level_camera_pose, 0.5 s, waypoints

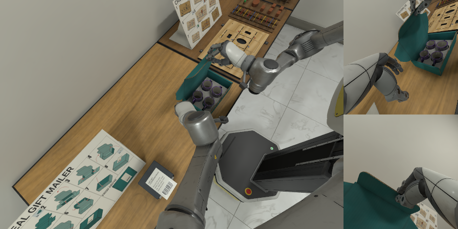R 143 542 512, -59 66 47, -51 -75 41, 0, tips 17 40 134, 25 52 135, 5 53 135, -11 46 60. L 38 620 255, 0 100 1, 37 0 -93, 61, tips 12 -12 134, 25 -89 135, 7 -89 135, -11 -43 71. Base. Camera 1548, -4 91 41, 100 4 0
R536635378441566547449425541000t500500500i500500500m500500500r500500500 L509655314500600501537500407061t500500500i500500500m500500500r500500500 B500500500

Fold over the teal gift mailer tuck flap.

R538641377427536558472407522000t504532485i496485494m500486492 L509655314500600501537500407060i500499500r500499500
